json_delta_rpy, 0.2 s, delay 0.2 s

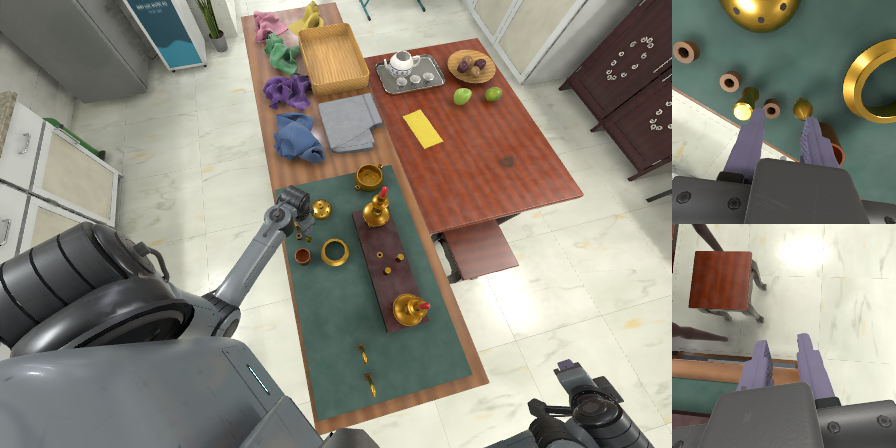R 509 -403 316, 54 -17 -82, -29 -96 0, 26. L 346 357 112, 0 0 -100, -6 -100 0, 36. Base. Camera 199 40 977, 25 26 -93, 72 -70 0

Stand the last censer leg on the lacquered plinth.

{"left": {"position": {"x": -1.5, "y": 9.1, "z": 1.2}, "rotation": {"roll": 0.5, "pitch": -0.1, "yaw": 0.4}}}
